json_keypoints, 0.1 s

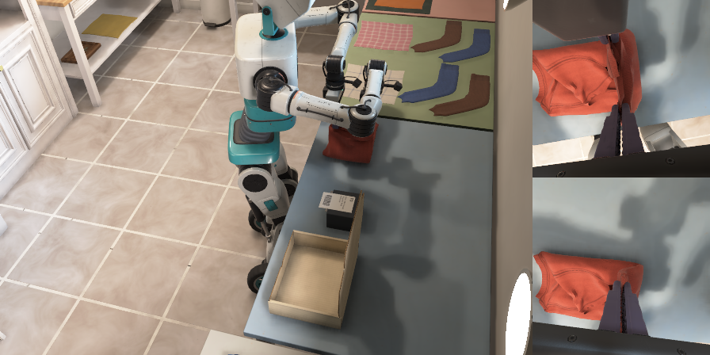R 406 -99 133, -6 -5 -100, -30 -95 7, 4. L 288 -61 134, 2 -9 -100, -31 -95 8, 4. Base. Camera 92 -1706 1452, -4 72 -69, 100 -1 -7
{"right": {"points": [413.6, -92.0, 252.6, 409.6, -87.3, 132.2, 402.4, -109.8, 133.9]}, "left": {"points": [285.4, -50.5, 253.3, 284.7, -72.5, 134.7, 292.1, -49.6, 132.8]}, "base": [0.0, 0.0, 0.000]}

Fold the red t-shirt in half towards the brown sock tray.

{"right": {"points": [416.4, -82.9, 250.4, 411.7, -81.5, 130.1, 405.3, -101.6, 131.9]}, "left": {"points": [289.3, -41.5, 251.1, 287.8, -64.2, 132.8, 294.4, -43.8, 130.7]}}
